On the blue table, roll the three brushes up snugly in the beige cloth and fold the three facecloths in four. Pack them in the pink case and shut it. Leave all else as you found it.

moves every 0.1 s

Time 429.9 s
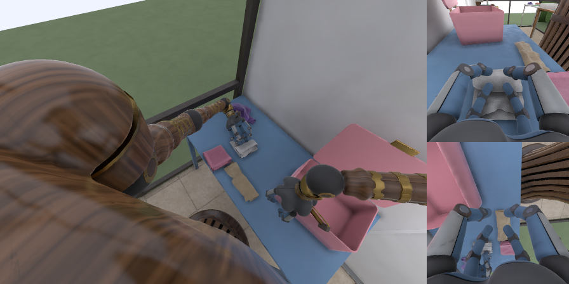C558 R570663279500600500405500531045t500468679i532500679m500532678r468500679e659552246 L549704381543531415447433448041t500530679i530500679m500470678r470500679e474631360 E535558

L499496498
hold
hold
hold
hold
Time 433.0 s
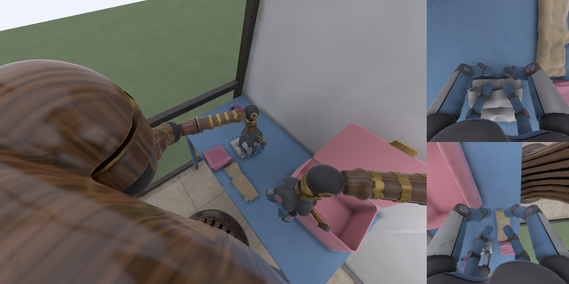C558 R570663279500600500405500531045t500468679i532500679m500532678r468500679e659552246 L558708362515594469468475409041t500530679i530500679m500470678r470500679e448641352 E535558

L500499501
L500499501
hold
hold
hold
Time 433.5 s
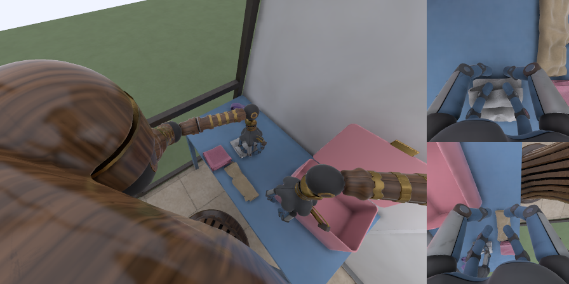C558 R570663279500600500405500531045t500468679i532500679m500532678r468500679e659552246 L559708362515594469468475409041t500530679i530500679m500470678r470500679e448641352 E535558

L497500503
L495501508
L494501510
L494500509
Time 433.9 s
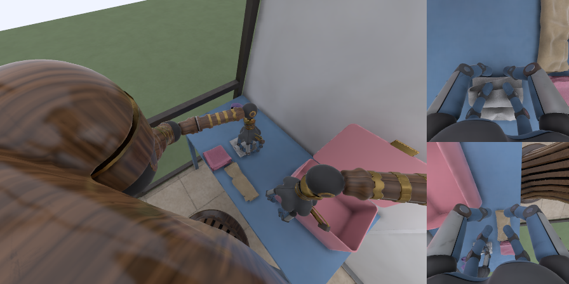C558 R570663279500600500405500531045t500468679i532500679m500532678r468500679e659552246 L557709366515594469468475409041t500530679i530500679m501470678r470500679e448641352 E535558

L494499509
L494499509m499500501
L494499509
L494499509
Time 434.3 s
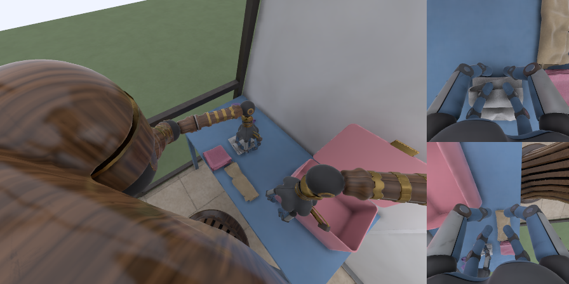C558 R570663279500600500405500531045t500468679i532500679m500532678r468500679e659552246 L555709370515594469468475409040t500530679i530500679m500470679r470500679e447640353 E535558

L494499509r500499500
L495499509
L497498505
L499498501
